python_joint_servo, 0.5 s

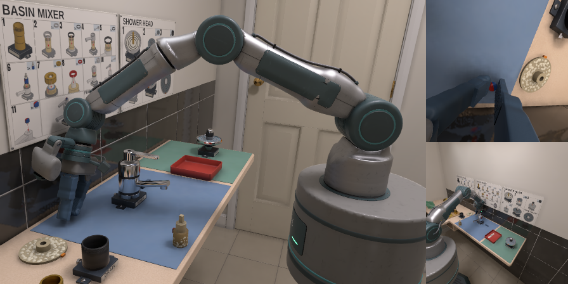R joints -1 60 68 27 49 -2, 752 92 25, 10 34 -93, 24 90 36, 13. Torso joints 169. Base. Camera 396 845 472, 1 -95 -30, -100 -3 7
arm.servo_j([-0.010, 1.054, 1.180, 0.475, 0.849, -0.035])
arm.gripper.move(0.013)
torso.move(0.169)
base.move(0.000, 0.000, 0.000)

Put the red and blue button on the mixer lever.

arm.servo_j([0.016, 0.953, 1.215, 0.429, 1.071, -0.397])
arm.gripper.move(0.010)
